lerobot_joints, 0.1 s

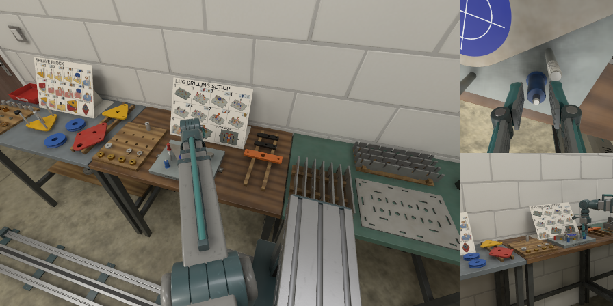R joints 62 90 25 26 0 -90 5, 293 -450 60, 0 0 -100, -92 -39 0, 28. Torso joints 674. Base. Camera -21 93 786, 20 -67 -72, -96 -29 0
{"j1.pos": 61.6, "j2.pos": 90.4, "j3.pos": 25.0, "j4.pos": 26.1, "j5.pos": -0.1, "j6.pos": -90.3, "j7.pos": 5.4, "grip.pos": 29, "t1.pos": 674.3, "forward.pos": 0.0, "left.pos": 0.0, "turn_left.pos": 0.0}

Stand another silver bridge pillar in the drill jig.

{"j1.pos": 60.9, "j2.pos": 94.3, "j3.pos": 29.8, "j4.pos": 30.9, "j5.pos": -0.1, "j6.pos": -94.3, "j7.pos": 5.3, "grip.pos": 29, "t1.pos": 674.4, "forward.pos": 0.0, "left.pos": 0.0, "turn_left.pos": 0.0}
